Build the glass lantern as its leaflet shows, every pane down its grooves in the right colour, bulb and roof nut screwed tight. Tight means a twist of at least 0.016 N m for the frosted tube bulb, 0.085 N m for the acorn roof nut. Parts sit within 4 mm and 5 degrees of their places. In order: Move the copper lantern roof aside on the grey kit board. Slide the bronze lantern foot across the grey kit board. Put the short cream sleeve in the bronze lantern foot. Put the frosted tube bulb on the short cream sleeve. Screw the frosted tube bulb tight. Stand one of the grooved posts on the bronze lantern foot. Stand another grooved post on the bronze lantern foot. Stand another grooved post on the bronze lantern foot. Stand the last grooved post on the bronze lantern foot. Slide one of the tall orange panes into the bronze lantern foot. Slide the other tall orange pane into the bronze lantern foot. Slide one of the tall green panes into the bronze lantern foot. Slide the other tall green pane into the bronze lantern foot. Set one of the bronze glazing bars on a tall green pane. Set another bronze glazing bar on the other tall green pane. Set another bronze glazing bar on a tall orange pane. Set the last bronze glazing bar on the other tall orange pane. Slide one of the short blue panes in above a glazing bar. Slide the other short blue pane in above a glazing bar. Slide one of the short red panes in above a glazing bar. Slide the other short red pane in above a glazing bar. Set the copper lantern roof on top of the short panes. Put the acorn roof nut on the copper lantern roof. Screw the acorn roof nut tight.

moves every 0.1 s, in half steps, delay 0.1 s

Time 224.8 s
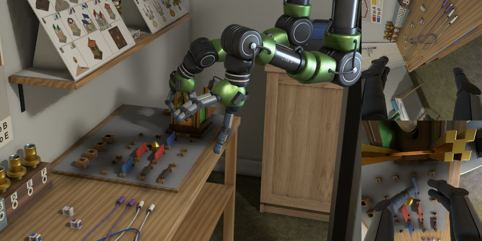C522 R497671683499600501594502467023t500479645i512520647m488520646e593605713 L508631551437571469564571531126t500575645i512426647m488426647e603605605

B511534500
B515544500
B518552500
B520556500
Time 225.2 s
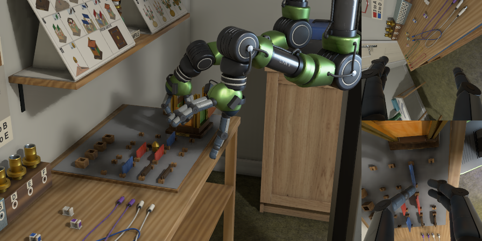C522 R493671671498600500594502467023t500479645i512520647m488520646e589605699 L505631539437571469563571531126t500575645i512426647m488426647e599605592

R501500502 B519555500
B518550500
B515542500
B511532500
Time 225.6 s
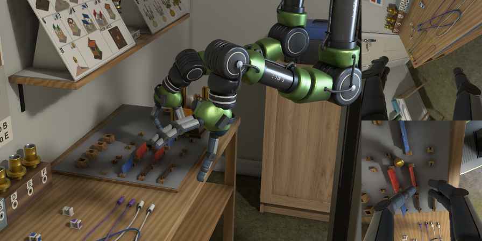C522 R485672645499600501594502467023t500479645i512520647m488520646e582605675 L496632513437571469564570532126t500575645i512426647m488426647e591605568

B506519500
hold
hold
hold
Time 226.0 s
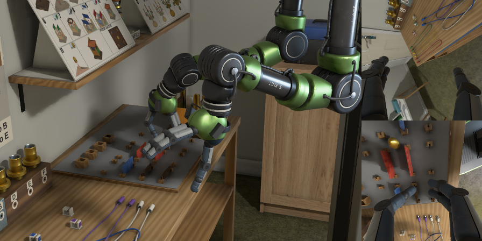C522 R483671636498600501594502467023t500479645i512520647m488520646e579605666 L494632503437571469564570532126t500575645i512426647m488426647e589605558

hold
hold
hold
hold
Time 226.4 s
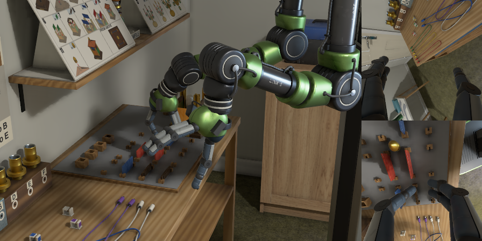C522 R483672638498600500594502467023t500479645i512520647m488520646e579605666 L494631505437571469564571531126t500575645i512426647m488426647e589605559

hold
hold
R492506491
R479516476499500498500
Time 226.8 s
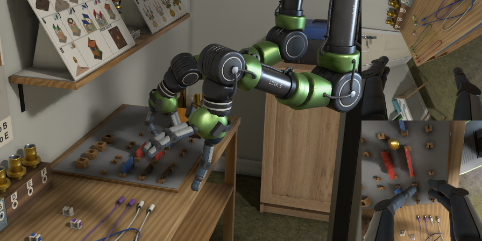C522 R483671637498600501594502467023t500479645i512520647m488520646e579605666 L494631504437571469564571531126t500575645i512426647m488426647e589605559

R462528458498498494500
R451538447497496493500
R447542442497496493500
R453546446497496493500
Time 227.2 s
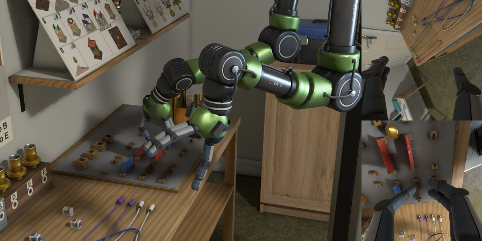C522 R478676631501600500595499468023t500479645i512520647m488520646e571604662 L494631504437571469564571531126t500575645i512426647m488426647e589605559

R465542459
R477534473498498496500
R490522487
hold
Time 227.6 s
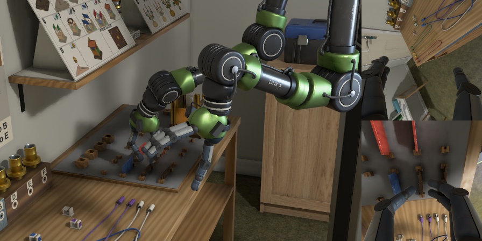C522 R471683623505600499595495469023t500479645i512520647m488520646e559602656 L494631504437571469564570531126t500575645i512426647m488426647e589605559

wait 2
R501498502
hold
R501506502
R501522502
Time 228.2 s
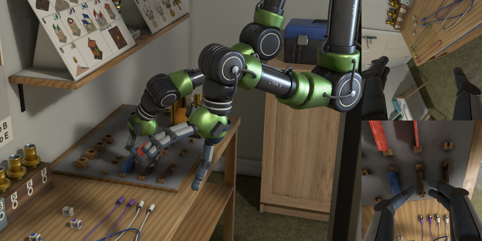C522 R470685623505600499595495470023t500479645i512520647m488520646e557601655 L494631504437571469564571531126t500575645i512426647m488426647e589605559

R503534501t500505500i500495500m500496500
R503540501
R503534501i500495500
Rt500505500i500495500m500496500
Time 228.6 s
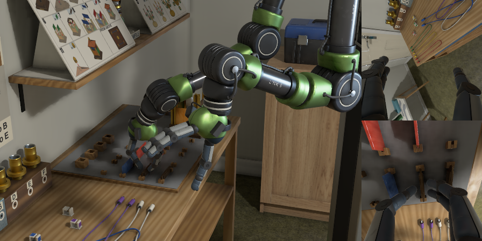C522 R470689623505600499595495470018t500482645i512517647m488517646e556600654 L494631504437571469564571531126t500575645i512426647m488426647e589605559

Rt500505500i500495500m500496500
Rt500505500i500495500m500496500
Rt500505500i500494500m500496500
Rt500505500i500500499m500496500
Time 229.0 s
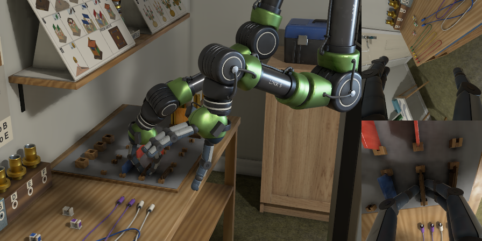C522 R470692623505600499595495470008t500487645i512513647m488513646e555600654 L494631504437571469564571531126t500575645i512426647m488426647e589605559

Rt500501500i500500499m500499500
Rt500503498i500495498m500498499
Rt500506497i500492498m500496498
Rt500509496i500490497m500494497
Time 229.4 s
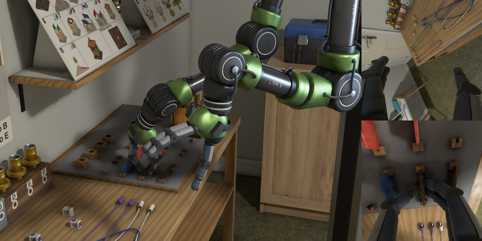C522 R470692623505600499595495470006t500489646i512512647m488512647e555600654 L494631504437571469564571531126t500575645i512426647m488426647e589605559

hold
Ri500492497
R501496502
R501480502
R502462506500502500500
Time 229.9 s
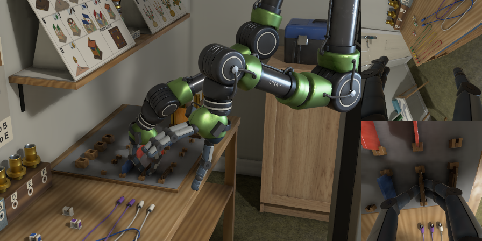C522 R470692623505600499595495470004t500490645i512511647m488512646e555600654 L494631504437571469564571531126t500575645i512426647m488426647e589605559

R507446521498510501500
R516438541498518501500
R527436573498532501500
R535436602498546501500
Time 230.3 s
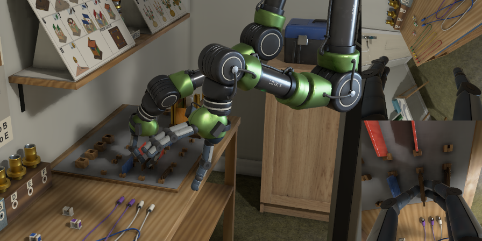C522 R471685625505600498594495465005t500490645i512511647m488512646e559602657 L494631504437571469564571531126t500575645i512426647m488426647e589605559

R542438623496556502500
R545440635496560502500
R547440639496562502500
R548440641496564502500
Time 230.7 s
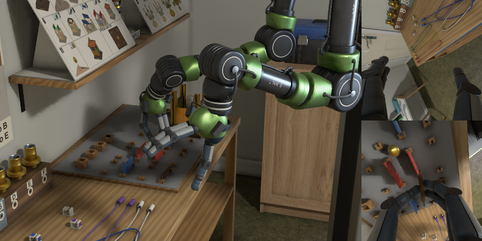C522 R477674644503600494580495440004t500490645i512511647m488512646e571605664 L494631504437571469564571531126t500575645i512426647m488426647e589605559

R549440640497564503500
R550442642499564503500
R550442642499564503500
R550442642499566503500
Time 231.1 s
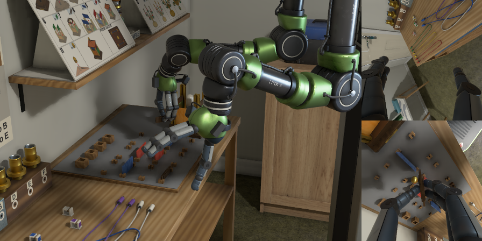C522 R485664667498600491553494415004t500490645i512511647m488512646e581605668 L494631504437571469564571531126t500575645i512426647m488426647e589605559

R550442642499566503500
R552444641502566504500
R558452639501568502500
R565460635501570502500
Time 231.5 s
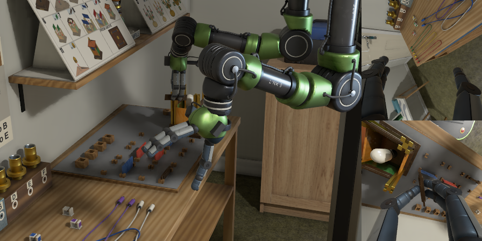C522 R493654691493599492518493402004t500490645i512511647m488512646e586605668 L494631505437571469564571531126t500575645i512426647m488426647e589605559

R566472628501570502500
R563484615500564500500
R549500588502550499500
R533512562502534499500
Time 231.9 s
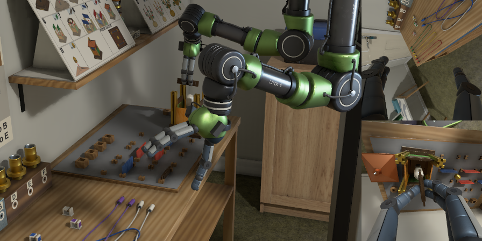C522 R504649712489599495479492403004t500490645i512511647m488512646e586605667 L494631505437571469564571531126t500575645i512426647m488426647e589605559

R520514535502520499500
hold
hold
hold
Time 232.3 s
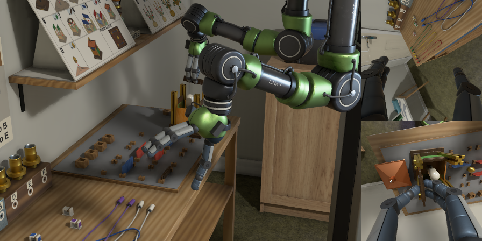C522 R508651720488599497464493407004t500490645i512511647m488512646e585605667 L494631505437571469564571531126t500575645i512426647m488426647e589605559

hold
R501504502502502499500
R501510502504502498500
R501512502
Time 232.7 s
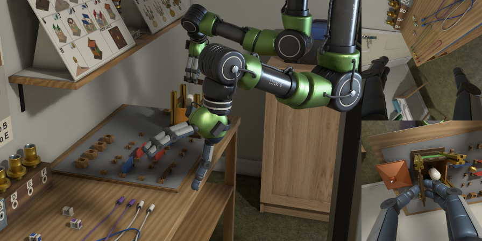C522 R508651721489599498463493407004t500490645i512511647m488512646e585605667 L494631505437571469564571531126t500575645i512426647m488426647e589605559

R500510500502502499500
R504508498
R506508499
R506508499
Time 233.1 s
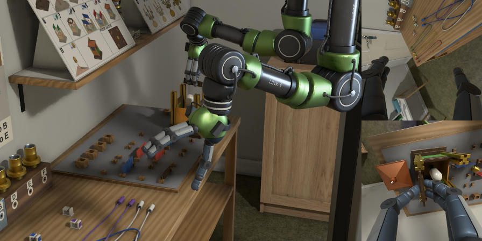C522 R508653721489599499462495408004t500490645i512511647m488512646e585605667 L494631505437571469564571531126t500575645i512426647m488426647e589605559

R504510500499500498500
R500510500496500491500
R496510502494500485500
R496506502494500485500
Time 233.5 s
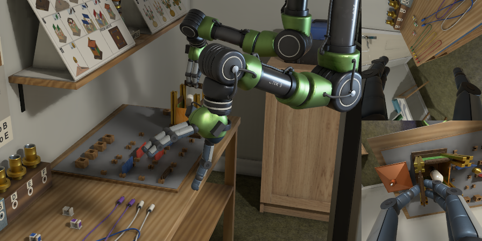C522 R508655721492600498462495408004t500490645i512511647m488512646e584605667 L494631505437571469564571531126t500575645i512426647m488426647e589605559

hold
hold
hold
hold
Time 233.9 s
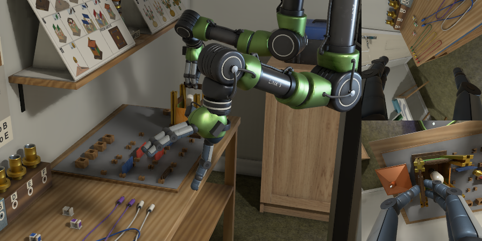C522 R508656721497600495462495408004t500490645i512511647m488512646e580605669 L494631505437571469564571531126t500575645i512426647m488426647e589605559

hold
R501506502493500503500
R502516504482500508500
R502530506467500514500
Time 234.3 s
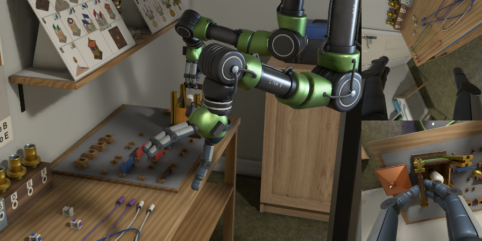C522 R508656721497600493462492408004t500490645i512511647m488512646e580605669 L494631505437571469564571531126t500575645i512426647m488426647e589605559

R505542507454500520500
R506550508445500524500
R506550508443500525500
R503540507458500518500
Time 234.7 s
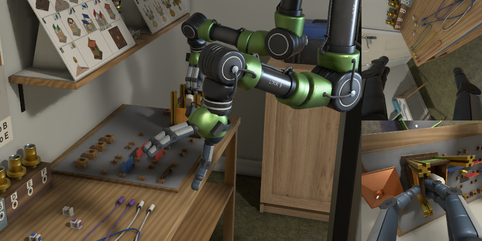C522 R508664721486593467464464414004t500490645i512511647m488513646e579605671 L494631505437571469564571531126t500575645i512426647m488426647e589605559

R503530503t500505498i500493497m500494498
R500518500t500501500i500497499m500497499
R502510499t500499501i500500499m500500499
Rt500497500i500501499m500501499
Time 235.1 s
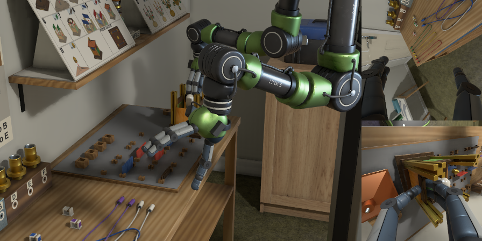C522 R508669722480587454467450420006t500491644i512513648m488514647e576605674 L494631505437571469564571531126t500575645i512426647m488426647e589605559

Rt500496500i500502499m500502499
Rt500495500i500503500m500503500
Rt500493500i500505499m500505500
Rt500495501i500503500m500503501
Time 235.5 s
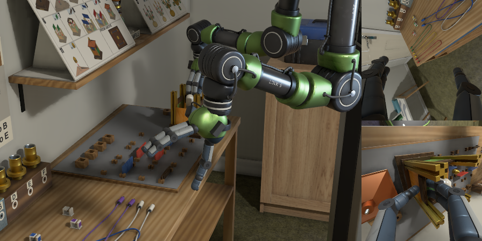C522 R508669722480587454467450420013t500486645i512516647m488517646e576605674 L494631505437571469564571531126t500575645i512426647m488426647e589605559

Rm500500501
R502488499m500499500
R502472499m500498500
R502454499506500499500
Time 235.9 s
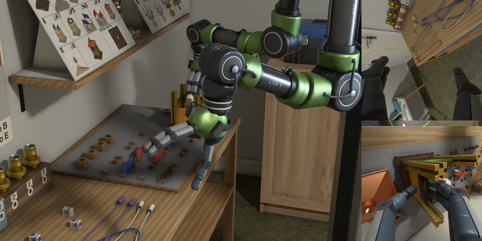C522 R508668722480587454467450420019t500482646i512518647m488518647e576605674 L494631505437571469564571531126t500575645i512426647m488426647e589605559

R503442501517500495500
R503434501532500488500
R503430503542500482500
R500436496544498481500t500498500i500501500m500502500
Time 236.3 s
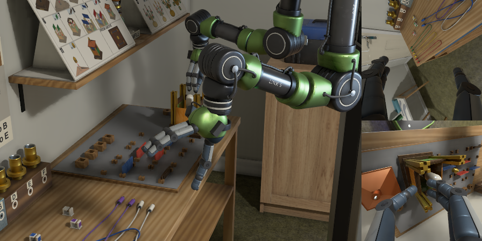C522 R508659722484592465465462415019t500482646i512518647m488517647e578605672 L494631505437571469564571531126t500575645i512426647m488426647e589605559

R495450485539494483500
R485468461528484490500t500498500
R475486432519474494500
R466504406512464497500
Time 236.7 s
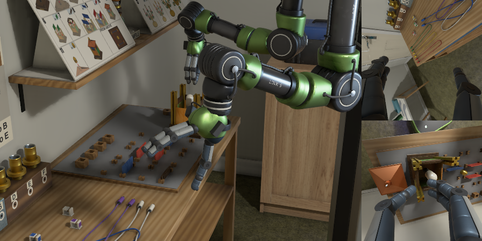C522 R507651719494599485467484407022t500480646i512519647m488519647e580605670 L494631505437571469564571531126t500575645i512426647m488426647e589605559

R461516384506454498500
R461526369502448499500
R465534363502442499500
R470540360500438500500
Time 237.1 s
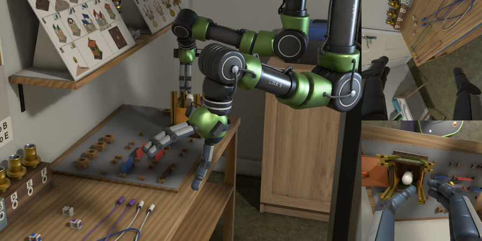C522 R500654700499599489492489401022t500480646i512519647m488519647e583605668 L494631505437571469564571531126t500575645i512426647m488426647e589605559

R475542361500436500500
R477544360501434502500
R477546360501434502500
R478546359501432502500
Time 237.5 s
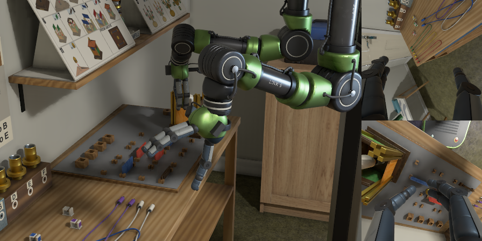C522 R495661676503600491529491405022t500480646i512519647m488519647e585605668 L494631505437571469564571531126t500575645i512426647m488426647e589605559

R477546360501434502500
R477546360501434502500
R477546360499434503500
R478546359499432503500
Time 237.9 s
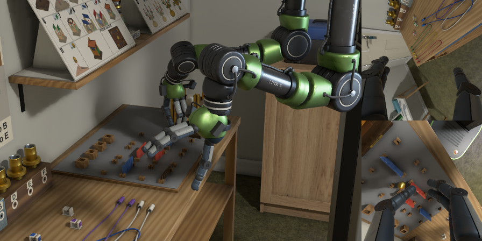C522 R491669653505600495563493423022t500480646i512519647m488519647e582605668 L494631504437571469564571531126t500575645i512426647m488426647e589605559

R477546360499434503500
R480548367499436503500
R481548380499444503500
R485548404499454503500
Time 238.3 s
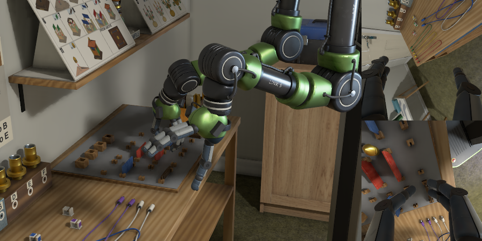C522 R487677630506600498587494452022t500480646i512519647m488519647e575605664 L494631504437571469564571531126t500575645i512426647m488426647e589605559

R489544433497468503500
R494534461496480502500
hold
R499506494498496501500
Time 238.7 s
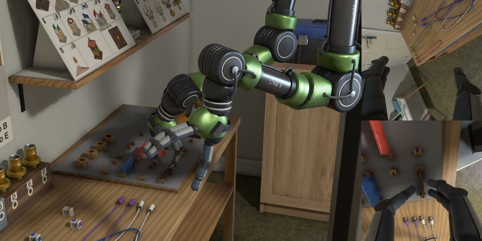C522 R485684618505600499595495469022t500480646i512519647m488519647e569604659 L494631504437571469564570531126t500575645i512426647m488426647e589605559

hold
hold
hold
R501514502
R501530502t500505500i500495500m500495500
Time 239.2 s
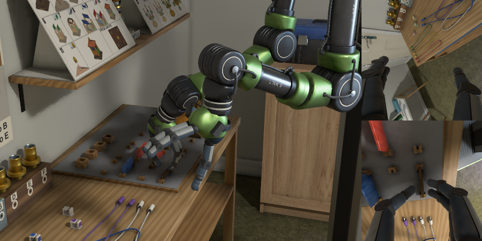C522 R485685618505600498595495470022t500480646i512519647m488519647e569604659 L494631504437571469564571531126t500575645i512426647m488426647e589605559

R503540501i500494500m500494500
R503540501t500505500i500494500
R503526501t500505500i500494500m500494500
Rt500505500i500494500m500494500
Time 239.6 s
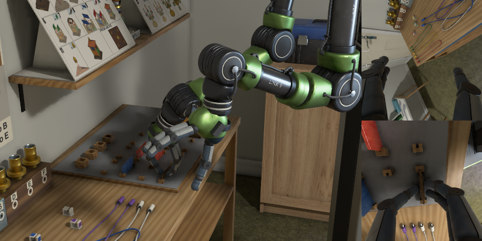C522 R485691618505600499595494470012t500485646i512514647m488514647e567603658 L494631504437571469564571531126t500575645i512426647m488426647e589605559

Rt500505500i500494500m500494500
Rt500505500i500498499m500499499
R501502502t500502499i500497498m500497498
R501502502t500505497i500494497m500495497
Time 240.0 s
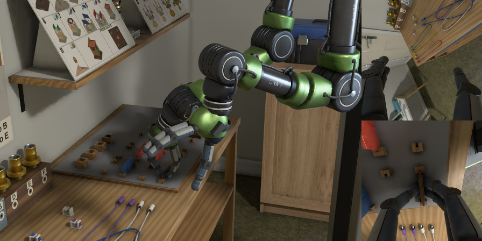C522 R485692618505600498595495470006t500488646i512511648m488512647e566603657 L494631504437571469564571531126t500575645i512426647m488426647e589605559

Rt500507496i500491497m500492497
Rt500508496m500491497
Ri500491497
hold
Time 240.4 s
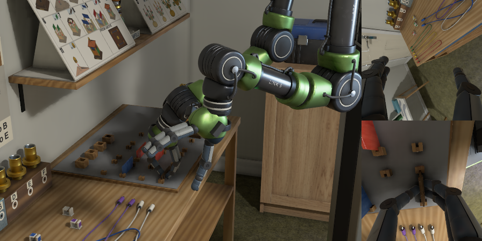C522 R485692618505600498595495470004t500489645i512510647m488511647e566603657 L494631504437571469564571531126t500575645i512426647m488426647e589605559

hold
R501482502
R502462504500502500500
R503446516500510500500
R507440536498520501500
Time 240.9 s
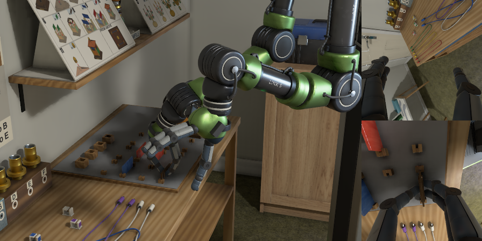C522 R485689618505600498595495469004t500489645i512510647m488510647e567604658 L494631504437571469564570531126t500575645i512426647m488426647e589605559

R513440566498536501500
R518438592496552502500
R524438616496564502500
R525438629496572502500
